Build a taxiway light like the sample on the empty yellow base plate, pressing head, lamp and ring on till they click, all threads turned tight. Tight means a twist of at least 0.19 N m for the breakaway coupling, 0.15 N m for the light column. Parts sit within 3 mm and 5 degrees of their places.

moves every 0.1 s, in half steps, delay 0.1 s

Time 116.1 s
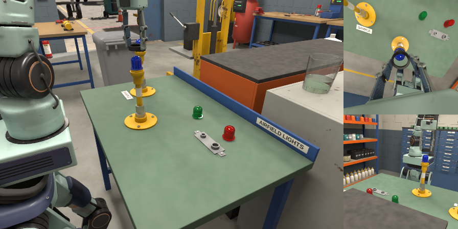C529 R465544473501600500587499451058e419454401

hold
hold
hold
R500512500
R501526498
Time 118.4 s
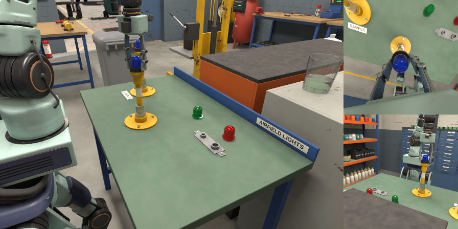C529 R465564473501600500587500450058e419456408

R500526500
R500530500
R500534500
hold
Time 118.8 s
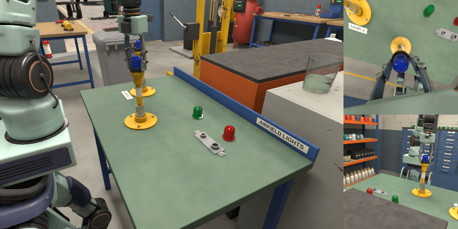C529 R465565473501600501587500450058e419456408

hold
R500522500
R500514500
R500504500
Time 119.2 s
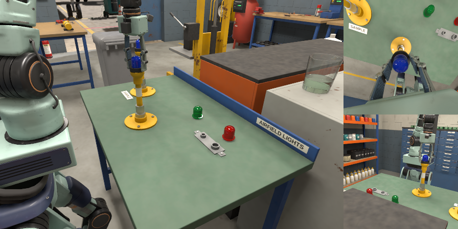C529 R465565473501600501587500450058e419456408

R500496500
hold
R500494500
hold
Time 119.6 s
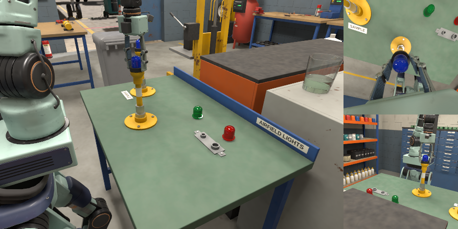C529 R465565473500600500587500450057e419456408

hold
R500494500500500500518
hold
hold
hold
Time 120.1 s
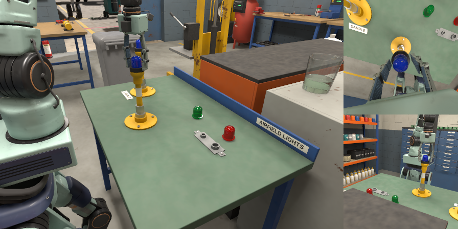C529 R465564473501600501587500450074e419456407

hold
R499502497
hold
hold
hold
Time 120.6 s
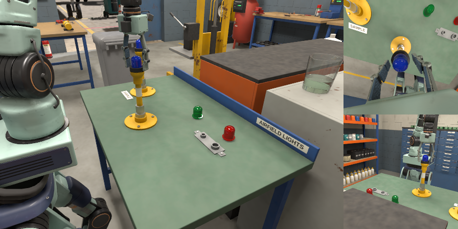C529 R465564473500600500587500450076e419456407

R500488500499500502524
R500472500
R500454500
R499440497
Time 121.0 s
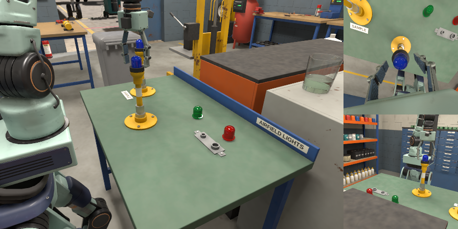C529 R465560473500600500587500450094e419456406

R493426490
R485420476
R474426456
R465440441
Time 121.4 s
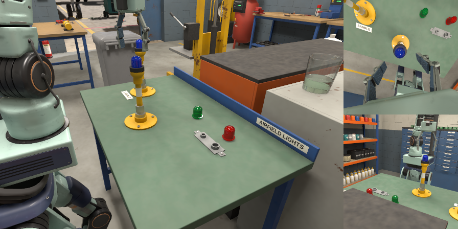C529 R463543469500600500587500450100e418453398

R464456438
R469470447
R478488462
R485500476
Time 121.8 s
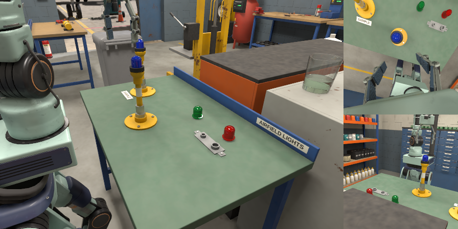C529 R456534457500600501587500450100e415451381

R491504490
hold
hold
hold
